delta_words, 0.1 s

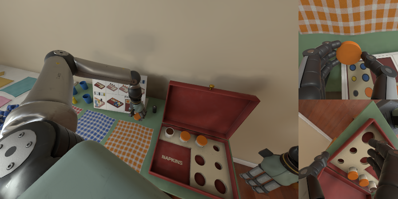R 426 511 85, 1 100 2, -86 1 -51, 85, tips 0 -52 145, 23 50 147, 0 50 147, -23 50 147. L -81 621 443, 0 100 0, -92 0 40, 52, tips 0 37 145, 23 -24 146, 0 -33 147, -23 -25 147. Base. Head 32 46. Camera 681, 0 72 70, 100 0 0

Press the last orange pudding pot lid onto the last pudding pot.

R right 0 tipaway 0 open 1t500500500i500500500m500500500r500500500 L right 12 up 21 near 15 tipaway 0 close 15t500484497i500508498m500510498r500510498 B500500500 E499500
